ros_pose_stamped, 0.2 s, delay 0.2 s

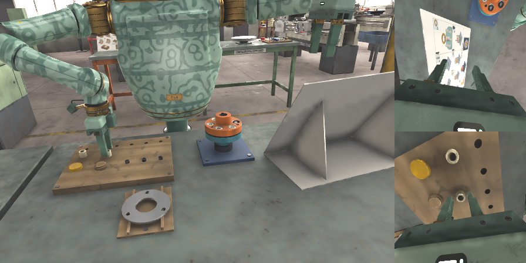R 326 -226 27, 0 0 -100, -99 11 0, 34. L 412 386 297, 2 -9 -100, -100 -2 -2, 60. Base. Camera 1065 1 408, -90 8 -43, 11 99 -5
right_pose: {position: {x: 0.3260, y: -0.2263, z: 0.0273}, orientation: {x: 0.667, y: -0.745, z: 0.000, w: 0.002}}
right_gripper: {position: 0.0337}
left_pose: {position: {x: 0.4120, y: 0.3865, z: 0.2971}, orientation: {x: 0.712, y: -0.700, z: 0.039, w: 0.027}}
left_gripper: {position: 0.0605}
base: {forward: 0.0000, left: 0.0000, turn_left: 0.000}

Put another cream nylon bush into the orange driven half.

right_pose: {position: {x: 0.3257, y: -0.2258, z: 0.0273}, orientation: {x: 0.667, y: -0.745, z: 0.000, w: 0.001}}
right_gripper: {position: 0.0000}
left_pose: {position: {x: 0.4122, y: 0.3867, z: 0.2968}, orientation: {x: 0.712, y: -0.700, z: 0.039, w: 0.028}}
